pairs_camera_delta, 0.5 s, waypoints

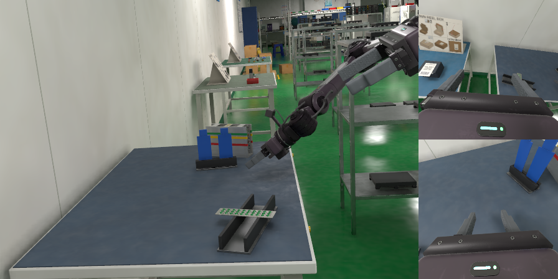R 140 70 1531, -68 57 45, 38 -25 89, 58. L 233 -100 787, -81 50 29, 15 -30 94, 110. Base. Camera 502, -8 -97 -23

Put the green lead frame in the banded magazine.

R: position x=+20 y=+36 z=-193 rotation rx=-0.1 ry=-1.3 rz=-0.4 | L: position x=+0 y=+0 z=-1 | base forward=+0 left=+0 turn_left=+0.0
